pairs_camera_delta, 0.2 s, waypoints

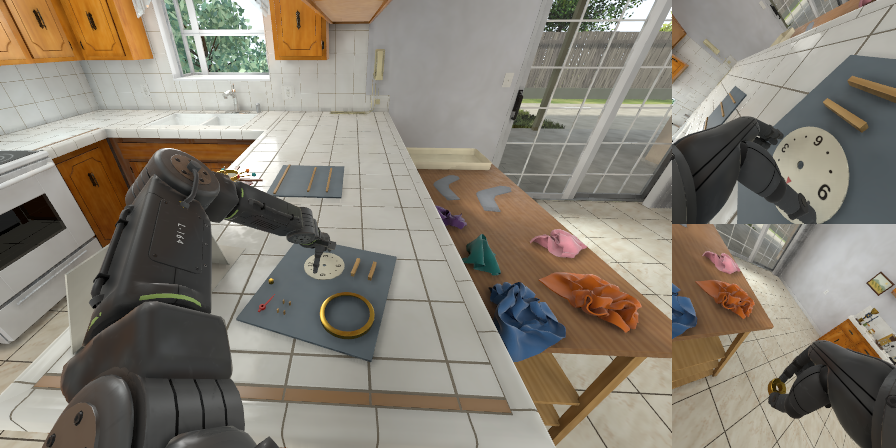R 646 265 437, 0 84 54, 91 -22 34, 8, tips 14 26 104, 12 56 106, 5 38 53, -9 36 47, -18 35 42. L -41 102 821, 0 84 55, -32 52 -79, 81, tips 12 12 103, 18 -90 104, 3 -91 105, -10 -91 101, -24 -89 85. Base. Head 48 33. Camera 568, 0 -84 -54

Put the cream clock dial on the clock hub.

R: position x=+0 y=+0 z=+0 grip=-8 thumb thumb_x=+1 thumb_y=+15 thumb_z=-5 index index_x=+2 index_y=-17 index_z=-5 middle middle_x=+0 middle_y=+0 middle_z=+0 ring ring_x=+0 ring_y=-1 ring_z=+0 little little_x=+0 little_y=+0 little_z=+0 | L: position x=+47 y=+11 z=-6 rotation rx=+0.0 ry=+0.2 rz=-0.1 thumb thumb_x=+0 thumb_y=+1 thumb_z=+0 index index_x=+0 index_y=+0 index_z=+0 middle middle_x=-1 middle_y=+0 middle_z=+0 ring ring_x=+0 ring_y=+0 ring_z=+0 little little_x=+0 little_y=-1 little_z=-1 | base forward=+0 left=+0 turn_left=+0.0 | head pan=-0.1 tilt=+0.0
